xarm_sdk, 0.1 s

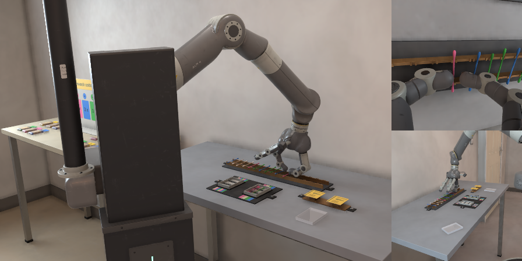R 230 -587 29, 23 12 -97, 85 46 26, 7, tips 0 -17 158, 30 124 158, 0 14 160, -30 124 157. Base. Camera -1118 135 580, 93 -26 -24, -28 -96 -5
arm.set_servo_cartesian([230.1, -587.4, 29.2, 164.9, 0.1, 118.6])
arm.set_gripper_position(41)
arm.move_thumb(0.0, -16.6, 158.1)
arm.move_index(30.3, 124.1, 157.6)
arm.move_middle(0.0, 14.0, 160.3)
arm.move_ring(-30.3, 124.5, 157.0)
base.move(0.0, 0.0, 0.0)

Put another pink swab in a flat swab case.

arm.set_servo_cartesian([230.1, -587.6, 20.0, 165.0, 0.2, 118.5])
arm.set_gripper_position(40)
arm.move_thumb(0.0, -16.6, 158.5)
arm.move_index(30.3, 125.3, 157.2)
arm.move_middle(0.0, 13.8, 160.3)
arm.move_ring(-30.3, 124.5, 156.9)
base.move(0.2, 0.0, 0.0)
